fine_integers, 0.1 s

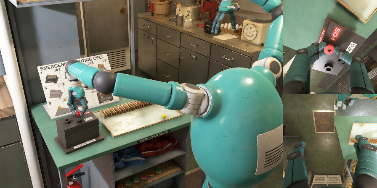R 328 -270 457, 0 0 -100, 0 100 0, 126, tips 0 -75 146, 12 74 147, -12 74 147. L 478 523 136, 0 0 -100, -92 -39 0, 17, tips 0 18 145, 12 -16 146, -12 -17 146. Base. Camera -717 938 843, 75 -49 -45, -55 -83 -1
32824,-27049,45707,-13,-31397,-12,12610,0,-7490,14558,1151,7365,14673,-1152,7365,14673,47764,52304,13638,26194,-17334,-71,1744,0,1782,14462,1152,-1640,14597,-1152,-1703,14555,0,0,0

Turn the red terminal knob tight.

32851,-27061,45705,-13,-31398,-16,12610,0,-7487,14560,1151,7360,14675,-1151,7360,14675,47771,52184,13628,26411,-16998,-71,1888,0,1936,14463,1151,-1791,14596,-1152,-1857,14554,-1,1,-1
